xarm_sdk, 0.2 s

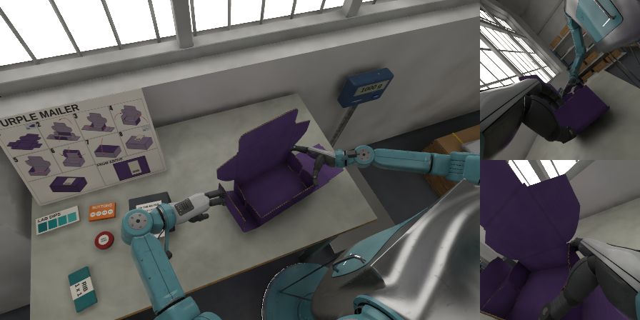R 437 -98 65, 1 95 -30, 99 -6 -16, 96, tips 17 -37 106, 21 130 107, 4 131 108. L 453 226 139, -3 -53 -84, 4 84 -53, 51, tips 15 -13 125, 21 -79 126, 4 -80 126. Base. Camera 194 362 881, 40 -34 -85, -58 -81 5
right.set_servo_cartesian([437.2, -98.2, 65.0, -152.2, -70.1, 60.0])
right.set_gripper_position(850)
right.move_thumb(17.4, -36.8, 106.0)
right.move_index(21.2, 129.6, 106.8)
right.move_middle(3.9, 130.9, 108.4)
left.set_servo_cartesian([453.0, 225.7, 138.8, -147.7, -0.1, 177.2])
left.set_gripper_position(456)
left.move_thumb(15.5, -13.0, 124.8)
left.move_index(21.2, -78.8, 125.7)
left.move_middle(4.2, -80.2, 125.6)
base.move(0.0, 0.0, 0.0)

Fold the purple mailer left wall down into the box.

right.set_servo_cartesian([435.1, -93.4, 59.3, -158.5, -70.8, 66.2])
right.set_gripper_position(848)
right.move_thumb(-1.6, -30.8, 108.0)
right.move_index(21.0, 127.1, 108.1)
right.move_middle(3.9, 130.9, 108.5)
left.set_servo_cartesian([457.0, 225.5, 133.0, -146.7, -0.3, 177.2])
left.set_gripper_position(455)
left.move_thumb(15.5, -11.0, 124.8)
left.move_index(21.2, -78.0, 125.7)
left.move_middle(4.2, -78.3, 125.6)
base.move(0.0, -0.1, 0.0)
